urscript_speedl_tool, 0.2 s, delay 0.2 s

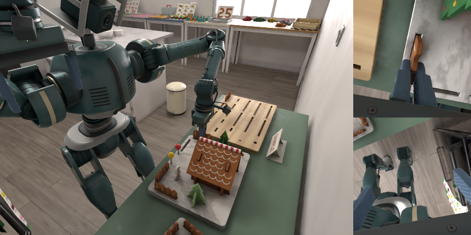R -259 180 363, 0 100 0, -64 0 -77, 110. L 99 517 650, 1 100 1, -49 1 -87, 6. Base. Camera 573, -1 55 83, 100 1 0

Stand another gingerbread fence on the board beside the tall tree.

speedl(in_tool([0.000, 0.000, 0.000, 0.00, 0.00, 0.00]), a=5) # right
rq_move(0) # right
speedl(in_tool([0.000, 0.002, 0.024, 0.00, 0.00, 0.00]), a=5) # left
rq_move(254) # left
set_base([0.000, 0.000, 0.00])
